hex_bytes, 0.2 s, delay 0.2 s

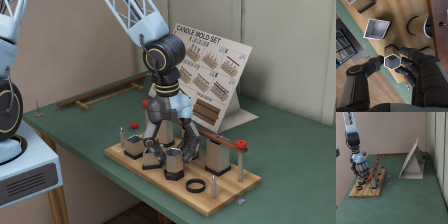R -16 626 1072, 3 100 1, 98 -4 22, 40, tips 0 -32 176, 30 27 177, 0 31 178, -30 28 177. Base. Camera 719, -2 43 90, 100 5 0

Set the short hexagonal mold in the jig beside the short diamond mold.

8117F486F800800800D5C800800800800800800800800800800800800800800800
